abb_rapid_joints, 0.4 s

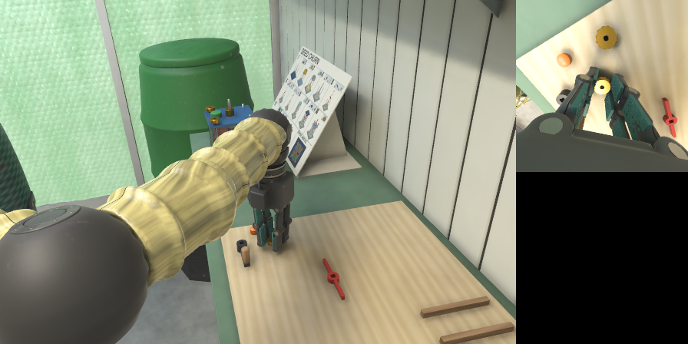R joints 116 54 64 114 -78 -80 17, 672 -251 36, 0 0 -100, 63 -78 0, 22. Torso joints 527. Base. Camera 445 -900 555, 26 84 -47, 94 -33 -6
MoveAbsJ [115.6,54.2,64.4,114.4,-78.3,-79.9,17.2], vmax, fine, tool0;
g_MoveTo 22.4;
Set_torso [526.7];
Set_base [0.0,0.0,0.0];

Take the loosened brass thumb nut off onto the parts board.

MoveAbsJ [115.5,54.1,63.9,114.4,-78.6,-79.4,18.1], vmax, fine, tool0;
g_MoveTo 12.9;
